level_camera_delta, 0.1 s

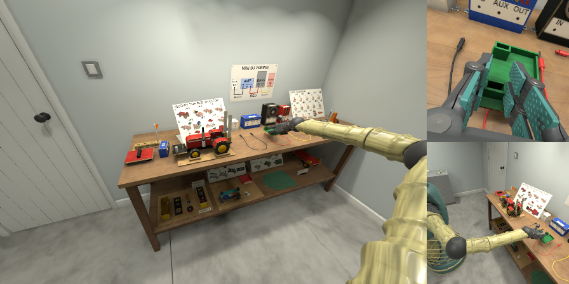R 433 459 952, -24 53 81, 96 1 28, 26. Base. Head -19 30. Camera 549, 0 51 86, 100 1 0

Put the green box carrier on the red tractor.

R499499499500500500497 B500500500 E501500
